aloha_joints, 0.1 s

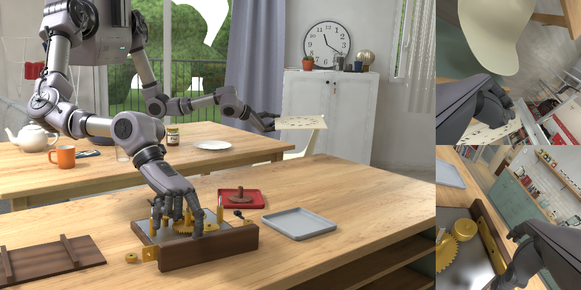R joints 14 43 73 28 -51 8, 528 -644 931, 4 -15 -99, 95 -30 8, 87, tips 15 -2 125, 25 98 126, 5 102 125, -11 40 66, -27 38 59. L joints 11 10 96 155 50 38, 626 349 999, 86 46 22, -19 -11 97, 0, tips 15 -40 124, 21 -52 125, 5 -53 125, -11 -54 121, -29 -53 108. Torso joints 537. Base. Camera 797 -1425 1301, -22 95 -23, 97 24 2
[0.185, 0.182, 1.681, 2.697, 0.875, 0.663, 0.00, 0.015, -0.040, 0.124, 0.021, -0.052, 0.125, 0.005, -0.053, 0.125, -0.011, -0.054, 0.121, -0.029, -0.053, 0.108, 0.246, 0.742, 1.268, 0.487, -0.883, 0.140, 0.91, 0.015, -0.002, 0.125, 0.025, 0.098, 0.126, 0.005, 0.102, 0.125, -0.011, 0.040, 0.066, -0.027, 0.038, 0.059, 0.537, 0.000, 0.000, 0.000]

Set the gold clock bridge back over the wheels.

[0.186, 0.182, 1.680, 2.698, 0.871, 0.669, 0.00, 0.026, -0.088, 0.089, 0.018, -0.023, 0.108, 0.005, -0.040, 0.118, -0.011, -0.047, 0.118, -0.031, -0.052, 0.107, 0.238, 0.760, 1.272, 0.504, -0.893, 0.170, 0.72, 0.015, 0.008, 0.124, 0.024, 0.089, 0.125, 0.005, 0.091, 0.125, -0.011, 0.040, 0.067, -0.027, 0.038, 0.059, 0.537, 0.000, 0.000, 0.000]
